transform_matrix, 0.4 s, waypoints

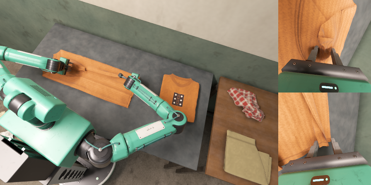R 630 -109 38, 58 13 -81, 79 18 59, 44. L 453 349 44, 53 12 -84, 82 17 54, 44. Base. Camera 52 -379 1175, 40 15 -90, 52 -85 8
right matrix: -0.219 0.785 0.579 0.630 0.976 0.180 0.125 -0.109 -0.006 0.593 -0.805 0.038; gripper: 0.044
left matrix: -0.207 0.822 0.530 0.453 0.978 0.172 0.116 0.349 0.004 0.543 -0.840 0.044; gripper: 0.044
base: 0.000 0.000 0.000

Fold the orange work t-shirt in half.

right matrix: -0.220 0.785 0.579 0.607 0.976 0.180 0.125 -0.113 -0.006 0.592 -0.806 0.081
left matrix: -0.208 0.822 0.530 0.441 0.978 0.172 0.116 0.361 0.004 0.543 -0.840 0.086
base: 0.000 0.000 -0.001
